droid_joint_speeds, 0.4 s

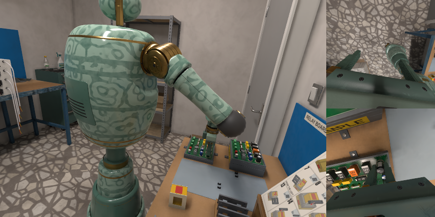R joints 20 54 -45 102 79 -94 134, 354 -339 53, 0 -1 -100, -94 -35 0, 20. L joints 106 80 -82 107 155 -142 84, 365 436 439, 0 -1 -100, 0 -100 1, 110. Torso joints 463. Base. Camera -448 -634 554, 74 59 -32, 64 -77 7

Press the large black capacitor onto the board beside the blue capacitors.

[0.00, -0.02, -0.01, -0.03, -0.02, 0.01, -0.01, 1.00, 0.00, 0.00, 0.00, 0.00, 0.00, 0.00, 0.00, 0.00, 0.000, 0.000, 0.000, 0.000]
